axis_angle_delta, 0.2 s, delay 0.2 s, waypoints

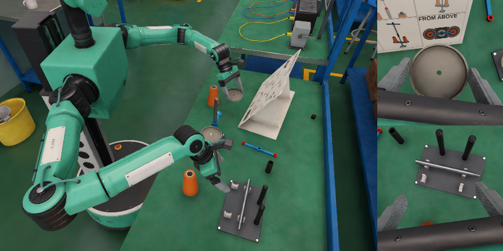R 620 -389 211, 51 10 -85, 19 -98 0, 108. L 670 143 140, 40 -30 -87, -62 -78 -1, 91. Base. Camera 580 -874 921, -10 70 -71, 99 12 -2

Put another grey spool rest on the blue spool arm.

right position: 0.0 0.1 0.0
left position: -2.7 -4.6 1.0; rotation: 0.01 0.01 -1.00 4.0; gripper: 8.1
base: 0.0 0.0 0.0
